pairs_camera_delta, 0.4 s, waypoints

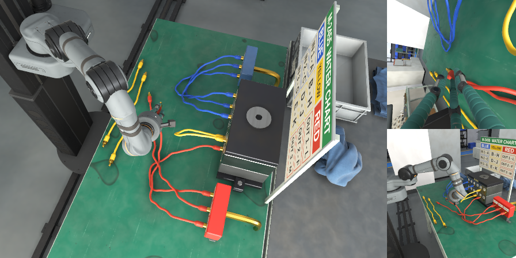R -144 -80 1171, 12 -42 90, 77 61 18, 21. Base. Camera 1081, 6 -48 -88

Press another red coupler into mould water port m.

position x=-7 y=+89 z=-54 rotation rx=-1.3 ry=+12.5 rz=+23.0 grip=-9
